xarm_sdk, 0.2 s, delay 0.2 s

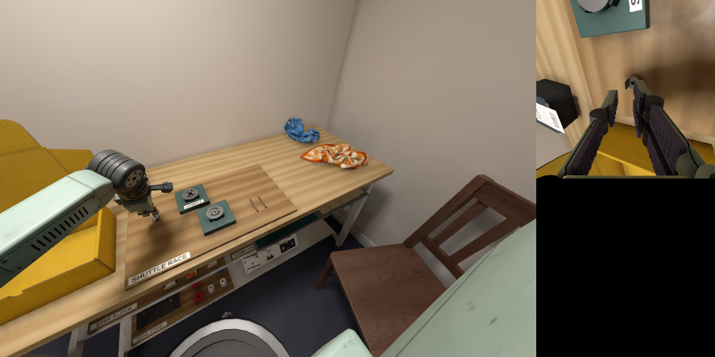R 743 115 90, 44 10 -89, -90 11 -43, 19. Base. Camera 229 -41 539, 66 -36 -65, -48 -88 0
arm.set_servo_cartesian([742.9, 114.9, 89.8, -154.2, 7.8, -93.2])
arm.set_gripper_position(136)
base.move(0.0, 0.0, 0.0)

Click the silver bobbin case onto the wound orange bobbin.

arm.set_servo_cartesian([764.4, 120.1, 65.6, -171.9, 3.0, -95.7])
arm.set_gripper_position(74)
base.move(-0.1, 0.1, 0.0)
